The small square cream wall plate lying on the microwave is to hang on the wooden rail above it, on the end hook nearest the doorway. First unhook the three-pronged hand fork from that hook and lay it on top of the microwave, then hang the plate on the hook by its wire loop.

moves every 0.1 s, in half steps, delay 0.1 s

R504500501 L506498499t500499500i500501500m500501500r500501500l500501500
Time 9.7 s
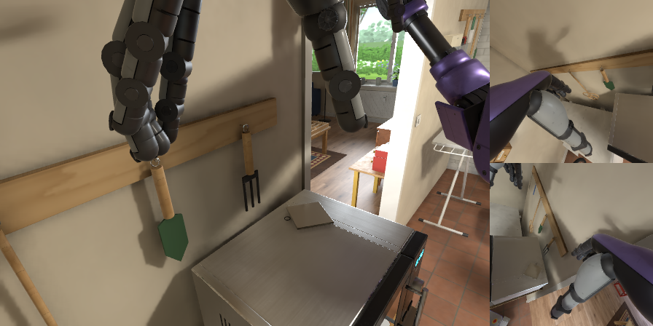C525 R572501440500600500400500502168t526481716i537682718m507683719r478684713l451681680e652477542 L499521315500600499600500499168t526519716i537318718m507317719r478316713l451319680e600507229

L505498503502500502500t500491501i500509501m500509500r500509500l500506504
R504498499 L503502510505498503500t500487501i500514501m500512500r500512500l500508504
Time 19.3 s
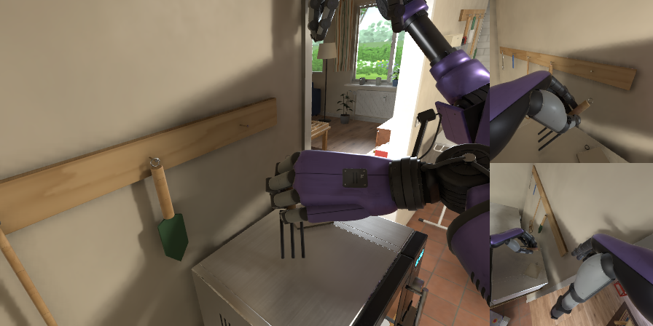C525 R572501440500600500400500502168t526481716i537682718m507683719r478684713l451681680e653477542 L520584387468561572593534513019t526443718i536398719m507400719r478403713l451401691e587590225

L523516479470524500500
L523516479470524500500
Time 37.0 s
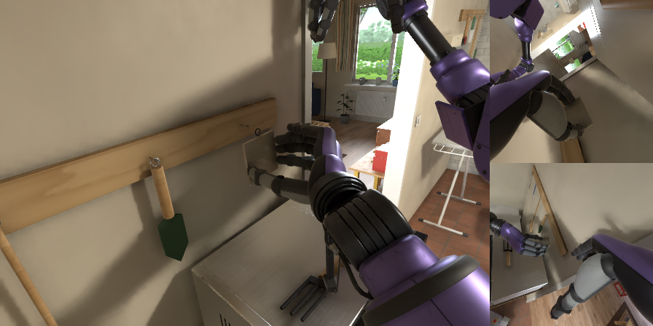C525 R572501440500600500400500502168t526481716i537682718m507683719r478684713l451681680e653477543 L508572397430505571429502430081t525471718i537367719m507362719r479370713l452345691e591611229

L488492514503498508500
L493494511
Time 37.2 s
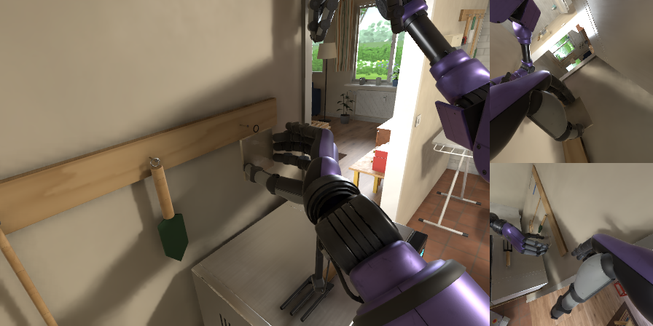C525 R572501440500600500400500502168t526481716i537682718m507683719r478684713l451681680e653477543 L505571399431500572428500431081t525471718i537367719m507362719r479370713l452345691e591615232

L499496506500498500500
hold
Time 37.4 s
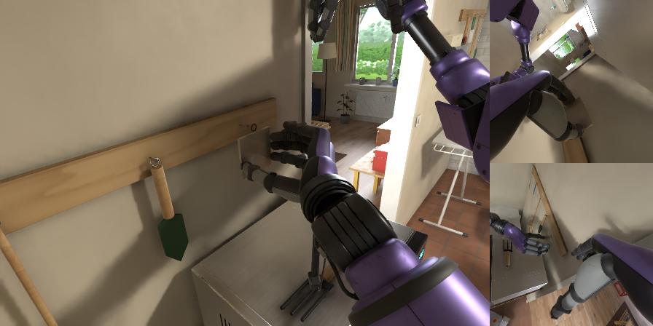C525 R572501440500600500400500502168t526481716i537682718m507683719r478684713l451681680e653477543 L504571400430500572428500430081t525471718i537367719m507362719r479370713l452345691e591615233

hold
hold
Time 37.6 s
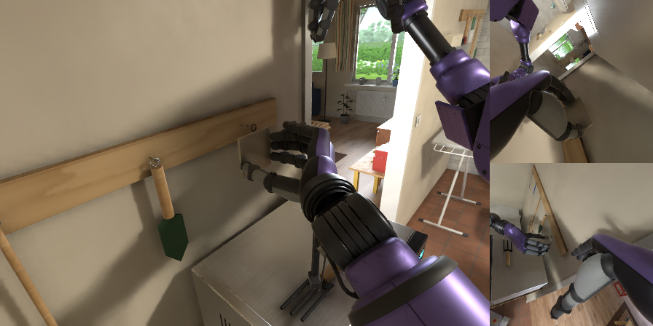C525 R572501440500600500400500502168t526481716i537682718m507683719r478684713l451681680e653477543 L504571400430500571429500430081t525471718i537367719m507362719r479370713l452345691e590615233

L501496506
L497496510
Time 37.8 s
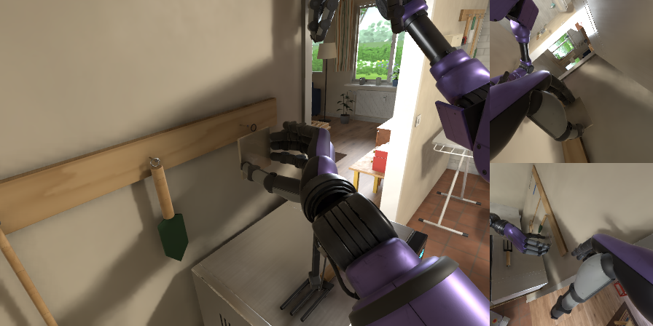C525 R572501440500600500400500502168t526481716i537682718m507683719r478684713l451681680e653477543 L504571400430500571429500430081t525471718i537367719m507362719r479370713l452345691e591615233

L496496513
L494498513
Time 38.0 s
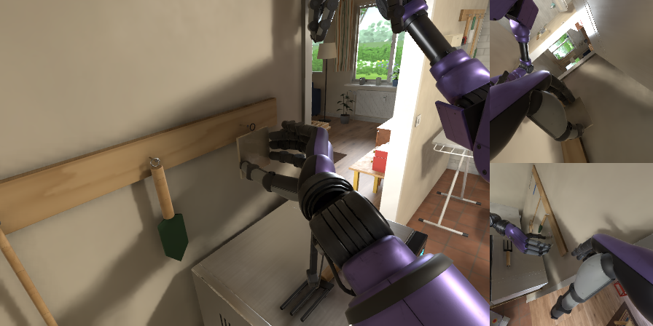C525 R572501440500600500400500502168t526481716i537682718m507683719r478684713l451681680e652477543 L503571401430500571429500430081t525471718i537367719m507362719r479370713l452345691e590615235

L492498513e486506532
L491496511e486506532
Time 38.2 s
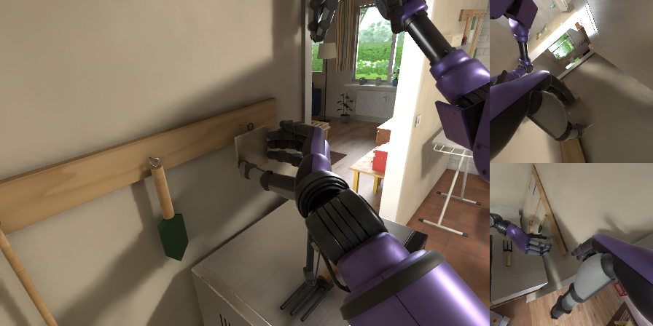C525 R572501440500600500400500502168t526481716i537682718m507683719r478684713l451681680e653477543 L502571403430500571429500430081t525471718i537367719m507362719r479370713l452345691e589615236

L489496512e486508534
L492498513e488508534
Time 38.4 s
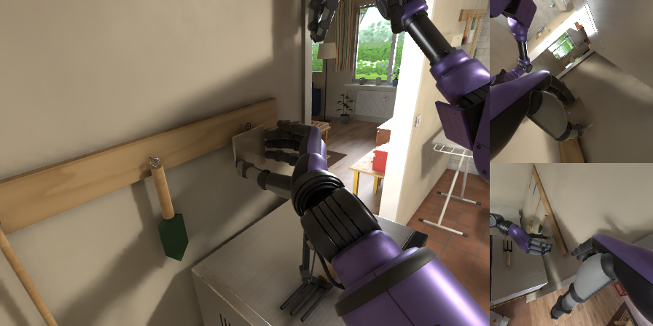C525 R572501440500600500400500502168t526481716i537682718m507683719r478684713l451681680e653477543 L501571404430500571429500430081t525471718i537367719m507362719r479370713l452345691e588614237

L492500513
L493502511
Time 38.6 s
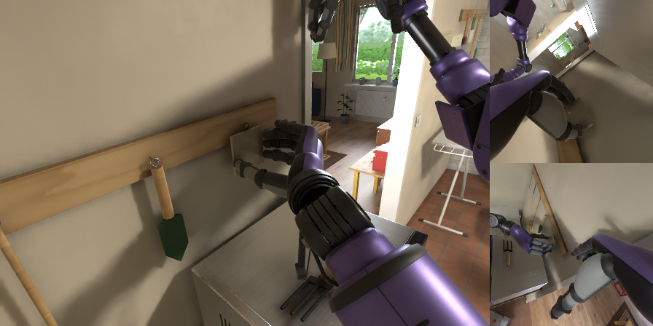C525 R572501440500600500400500502168t526481716i537682718m507683719r478684713l451681680e653477543 L499571405430500572428500430081t525471718i537367719m507362719r479370713l452345691e587614239

L499504506
L503502504
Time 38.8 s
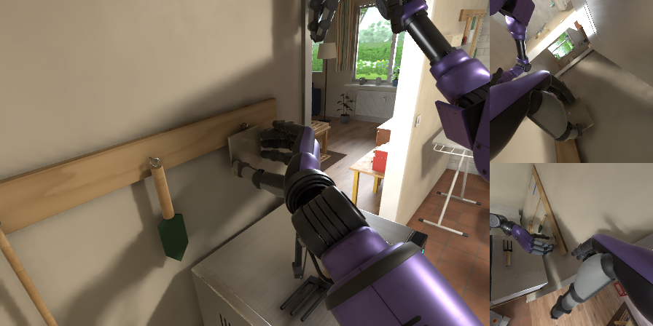C525 R572501440500600500400500502168t526481716i537682718m507683719r478684713l451681680e652477543 L498572406430500571429500430081t525471718i537367719m507362719r479370713l452345691e587614241

hold
hold
